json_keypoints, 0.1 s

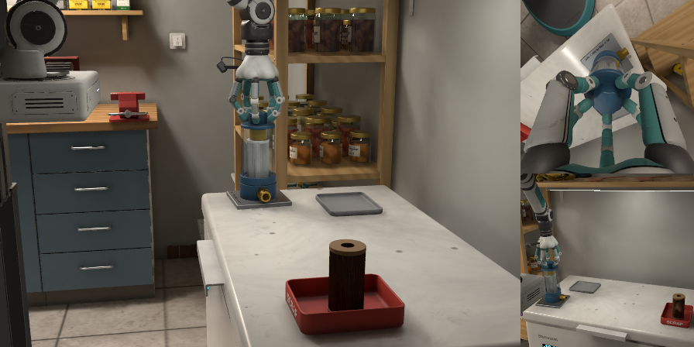R 550 128 219, 0 0 -100, 100 6 0, 53, tips 0 -34 147, 32 -11 146, 21 28 146, -20 28 147, -33 -11 147. Base. Camera 315 -1400 445, 15 96 -23, 99 -16 0
{"arm": {"points": [549.4, 128.7, 339.0, 513.5, 126.4, 218.9, 586.0, 130.4, 219.1], "thumb": [0.0, -34.1, 146.8], "index": [32.2, -10.8, 146.3], "middle": [20.5, 27.7, 146.2], "ring": [-20.3, 27.8, 147.0], "little": [-32.5, -10.8, 146.6]}, "base": [0.0, 0.0, 0.000]}

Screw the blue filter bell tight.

{"arm": {"points": [549.4, 129.1, 338.9, 513.3, 126.5, 218.8, 586.0, 130.9, 219.0], "thumb": [0.0, -34.7, 146.7], "index": [32.6, -11.0, 146.4], "middle": [21.0, 28.3, 146.3], "ring": [-20.2, 27.4, 146.9], "little": [-32.7, -10.7, 146.7]}, "base": [-0.1, -0.1, 0.000]}
